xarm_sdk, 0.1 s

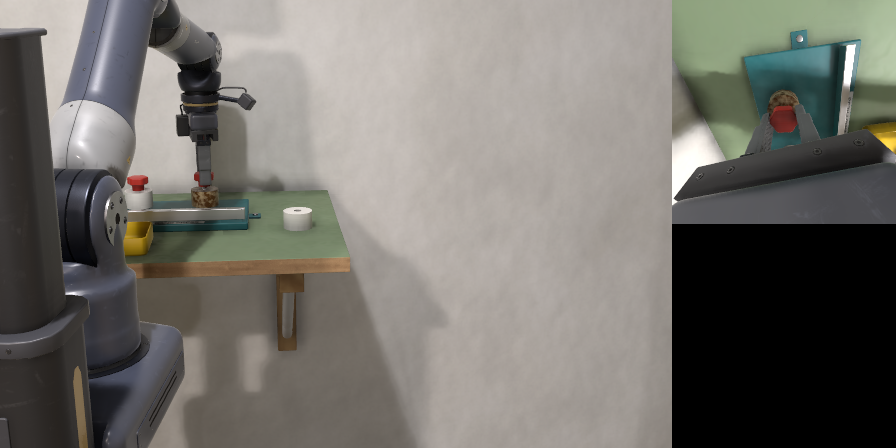R 623 -39 71, 0 0 -100, -95 -30 0, 34. Camera -867 -366 406, 96 5 -27, 6 -100 0
arm.set_servo_cartesian([623.4, -39.0, 71.2, 179.8, -0.1, -72.5])
arm.set_gripper_position(260)

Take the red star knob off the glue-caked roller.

arm.set_servo_cartesian([623.7, -38.1, 73.2, 179.8, -0.5, -42.5])
arm.set_gripper_position(2)
